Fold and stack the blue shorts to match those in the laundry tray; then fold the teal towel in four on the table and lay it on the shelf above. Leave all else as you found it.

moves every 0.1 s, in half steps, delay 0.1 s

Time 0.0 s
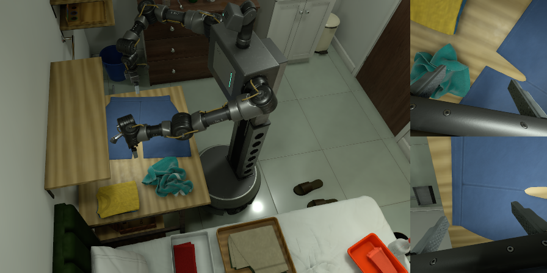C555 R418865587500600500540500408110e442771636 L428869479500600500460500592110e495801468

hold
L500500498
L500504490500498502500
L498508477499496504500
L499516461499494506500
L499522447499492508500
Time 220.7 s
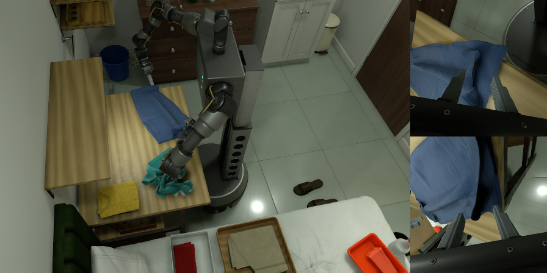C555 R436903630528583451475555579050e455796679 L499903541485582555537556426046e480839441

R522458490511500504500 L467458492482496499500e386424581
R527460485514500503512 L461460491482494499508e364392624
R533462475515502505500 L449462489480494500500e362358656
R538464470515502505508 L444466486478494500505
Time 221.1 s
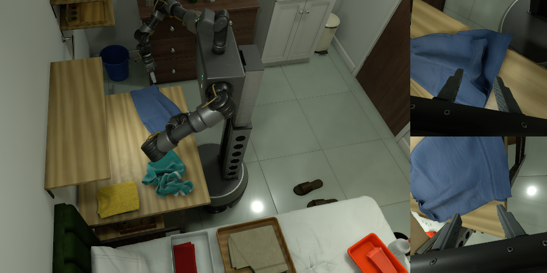C555 R441894627525588459474547585062e459789684 L492894540483588544540547421054e456820461

R542472459515498505500 L430474481476492500500
R549486442517490505505 L418488479474488499504
R552496424517486507500 L405496477476486500500
R551500420517484507505 L406500479480486498503
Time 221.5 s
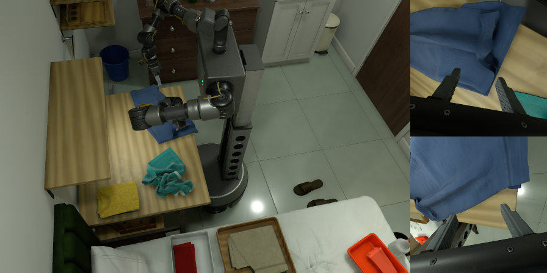C555 R450891618523592470469536588075e457788683 L478891537480594529544535418063e447801477

R552500418515482507500 L410502482482486497500e491450504
R552502418515482507505 L416502483482486497503e493458507
R551502420513484504500 L421500486484488497500e495464507
R552502416513486504504 L421500486486488499503
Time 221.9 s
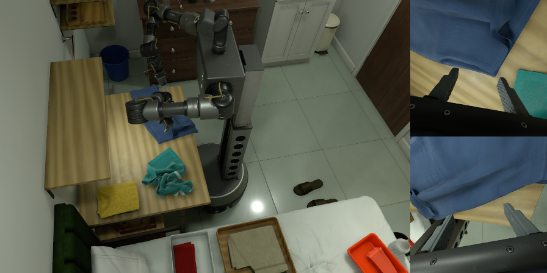C555 R461891599521596484456524587085e440793662 L458891533480597514554523419069e444788479

R548502417513486504500e434518358 L425502486486490499500
R546502415513486506504e441514343 L430502485486490497500
R544500414511486506500 L431502486488490498500
R544500414511488504500 L433502488488490500504
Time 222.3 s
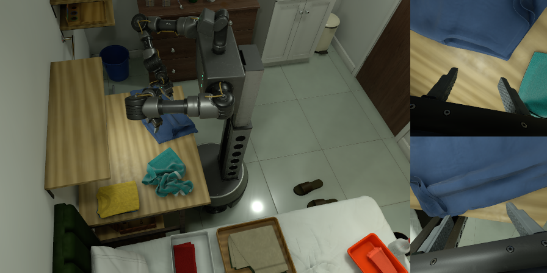C555 R469892584519598494448515584093e430796640 L444891530481598504560515421072e444785481

R538502426509490504500 L445500492490492500500
R531502443508492503500 L458500494492494501500
R518500467 L476500496
R508500487502498500503 L490500498
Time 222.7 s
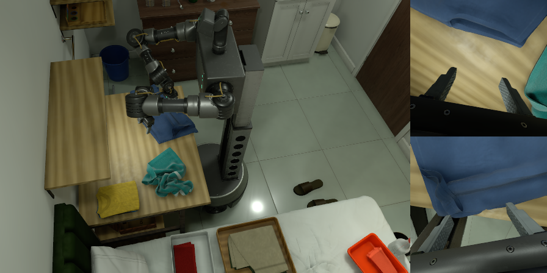C555 R476892570516599502442508581093e427799611 L434892529481598497564510423076e444784484

hold
L500500502
hold
hold
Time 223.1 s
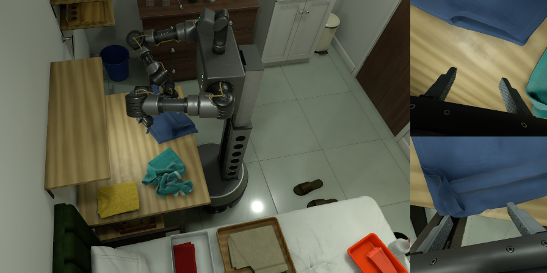C555 R477892569516599502442508581096e427799608 L433892529481598496564510423076e444784484

hold
B500500499
B500500489
B500500472
B500500453
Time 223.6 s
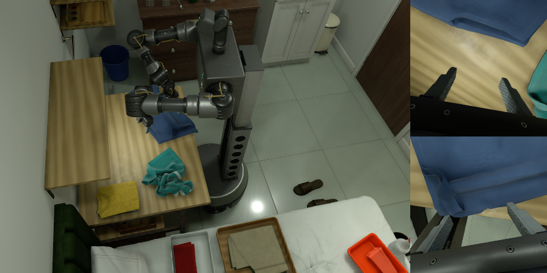C555 R477892571516599502445508583096e429799612 L433892532480598497561510421076e442784487

R499500506 L501500506 B500500441
B500500437
R502500502 B500500440
B500500451
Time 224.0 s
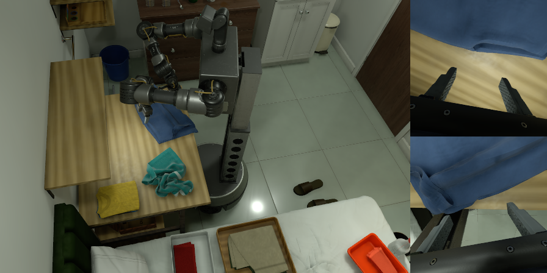C555 R481892583516599499458508591096e438799628 L431892551480598500548510413076e434785502

B500500466
L499498496500500500500 B500500485
R499498496 L499500496
L499500496
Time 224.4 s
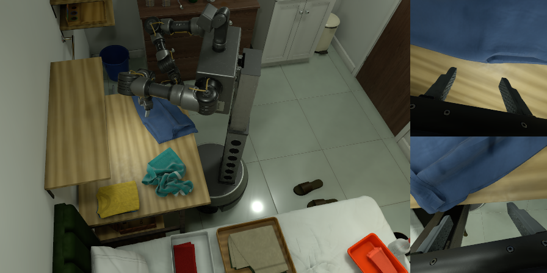C555 R485892588516599497466508594096e447799639 L432892561480598502540510409076e430784515

hold
hold
hold
R500506498499496506500 L501506504498500498500
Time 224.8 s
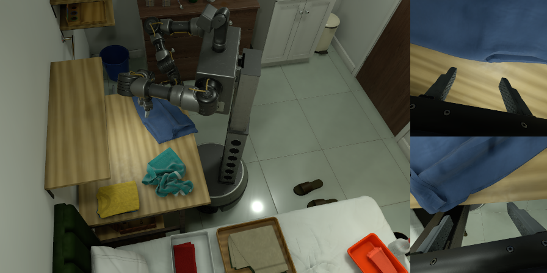C555 R484892587516599498466508594096e447799638 L432892560480598502540510409076e430784514

R501514496498492512500 L499516506499502496500
R503526494495486515500 L500528510497502491500
R501534494494482519500 L500534510498502489500
R501540494494482523500 L500540512498504489500e507540505
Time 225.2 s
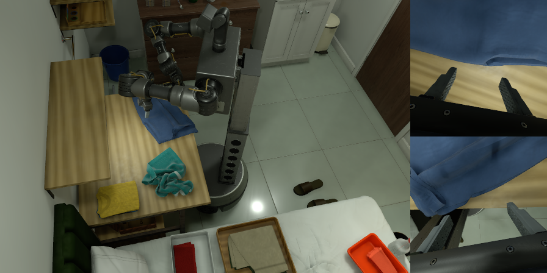C555 R485897586506600496457506590096e448804636 L432897562486599500540506408076e431789516

R499544496493482525500 L498542510498504489500e508548501
R499546496494482523500 L501546506498502489500e510552502
R497550493494482521500 L501548504498502489500e512554502
R497554495495484517500e541572532 L501554504499502492500e516558501
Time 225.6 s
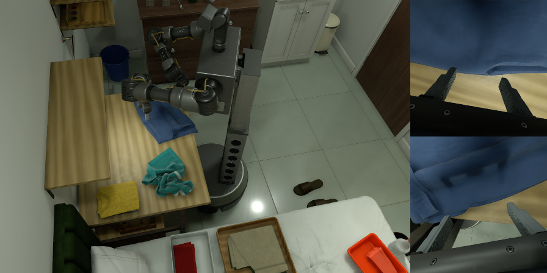C555 R484906585491599492445502583096e452815635 L432906563493600499538501408076e433799516

R498558498496488513500e552574552 L499556504499502494500e516556501
R500548500497494508500e544554547 L500546502e514544501
R500534500497496504500 L500532502e512532500
R498516498498498502500 L500516500502500500500
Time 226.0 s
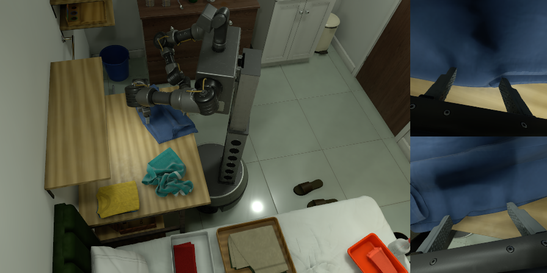C555 R484916585485598489440500580096e460826643 L432915564496600498537500407076e436808517

hold
R500500498
hold
hold
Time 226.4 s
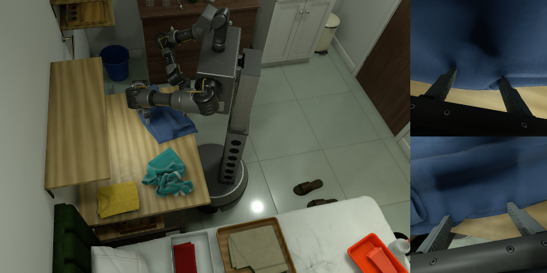C555 R484917585485598488440500580096e461827644 L432916564497600499537500407076e436809516

hold
hold
R500502500 L500502498
R498504500 L500506500
R498506500 L500508500
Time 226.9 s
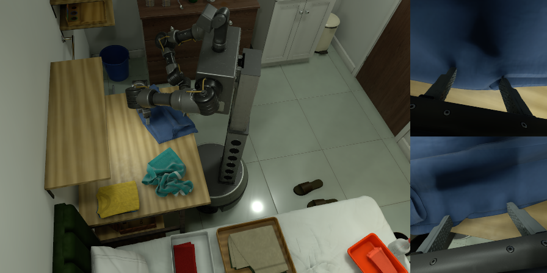C555 R484917585485598488440500580096e461827644 L432916564496600499537500407076e436809516

L500506500
R500504500 L500506500
R500506498 L500506500
R500506498 L502506500
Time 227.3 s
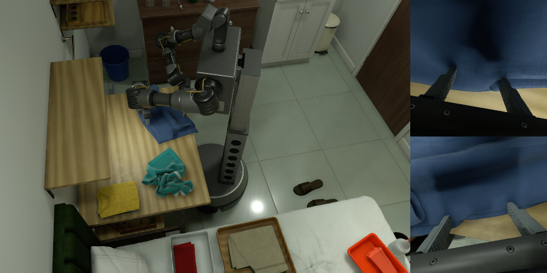C555 R484918585485598488440500580096e461827644 L432918564496600499537500407076e436810517

R500506500 L500506500
R500504500 L500506500
R500506500 L500506500
L500506500
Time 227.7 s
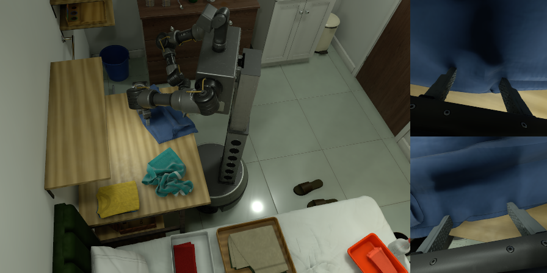C555 R484919584485598488440500580096e462828645 L432919564496600499537500407076e437811517

R498506500 L500508498
hold
hold
hold
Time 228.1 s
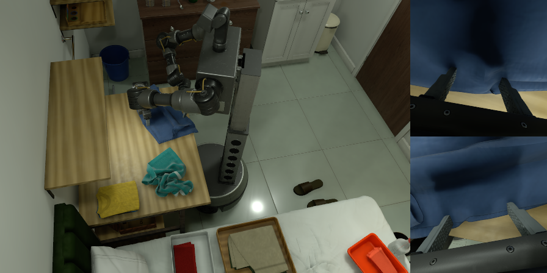C555 R484919584485598488440501580096e462828645 L432919564496600499537500407076e437811517

R498506500500500500490 L500506500500500500490
L500506500500500500490
R498504500 L500508500500500500490
hold
R500506500500500500490 L500506498500500500493
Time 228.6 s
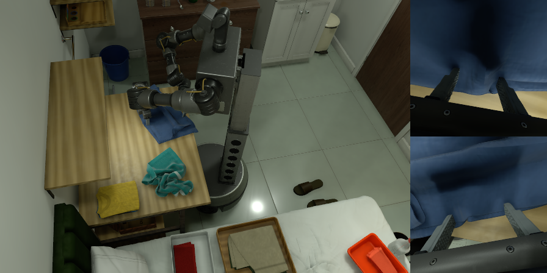C555 R483919584485598488440501580087e462828645 L432919564496600499537500407066e437812517

hold
hold
hold
R500506502502500500490 L498508500500500500490
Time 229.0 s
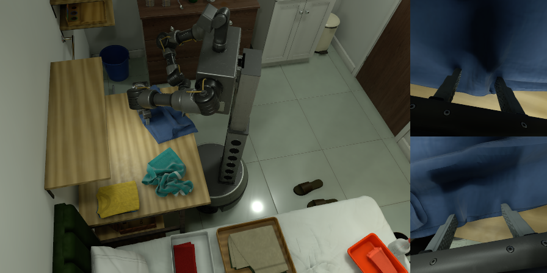C555 R483919584485598488440501580077e462828645 L432919564496600499537501407060e437812517

L498508500500500500490
R500506500500500500490 L500508498498500500494
hold
R498506502500500500490 L500506498500500500490
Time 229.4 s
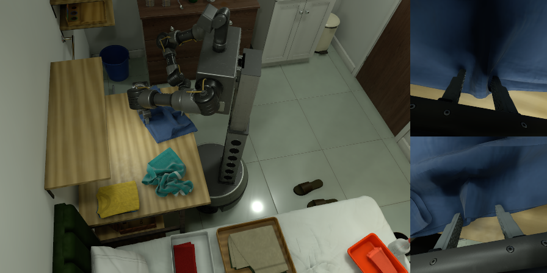C555 R484919584485598488440501580058e462828645 L432919564496600499537500407045e437812517

L500508498500500500490
R500506502502500500490 L498508498500500500493
hold
R500506502502500500490 L498508498498500500492
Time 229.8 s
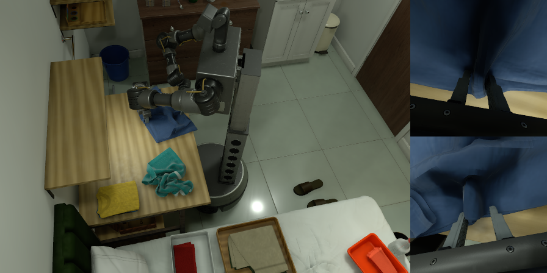C555 R483919584485598488440500580039e462828645 L432919564496600499537501407029e437812517

hold
R497506504500500500490 L500506498500500500490
L500508498500498500490
R498506502502500500490 L500508498500498500495
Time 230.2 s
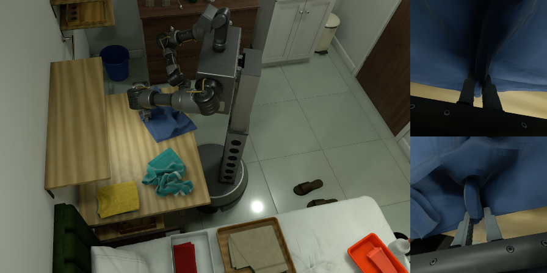C555 R483919584485598487440501580020e462828646 L432919564496600499537501407013e437812517

hold
R500506502502500500495
R500506502500500500495
hold
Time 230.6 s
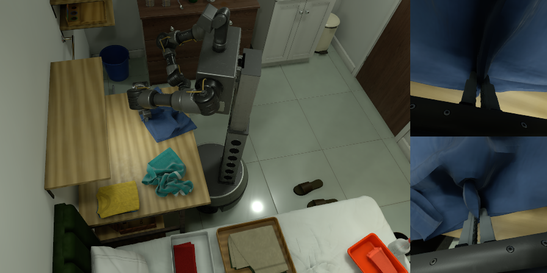C555 R483919584484598488440500580007e462828645 L432919564496600499538501407009e437812517

hold
R500508502
hold
R500506502
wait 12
R500508502
hold
R500506502
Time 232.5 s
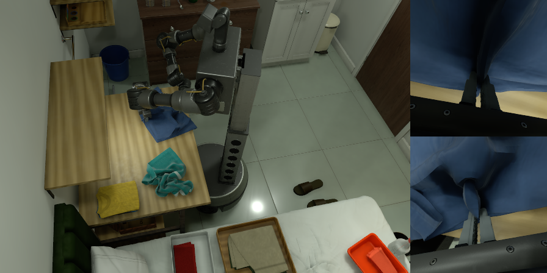C555 R483919584484598488440500580007e462828645 L432919564496600499538501407009e437812517

hold
hold
hold
hold
hold
hold
hold
R500508502
hold
R500506502
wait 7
R500508502
hold
R500506502
hold
hold
hold
hold
hold
hold
R500508502
hold
R500506502
hold
hold
hold
hold
hold
R500490502504500499500 L498490498498500498500
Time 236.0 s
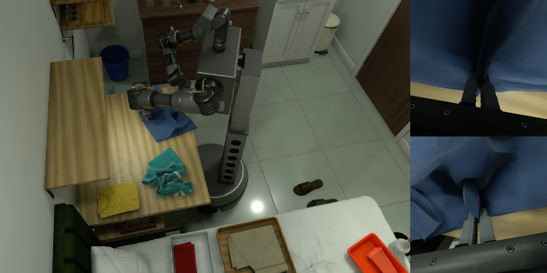C555 R483919584484598488440500580007e462828645 L432919564496600499538501407009e437812517

R498470502509500497500 L498470498
R494446501511500498500 L497446495501496496500
R491430503511496498500 L498428489503492496500
R485422505511490498500e447422446 L495422483505486497500
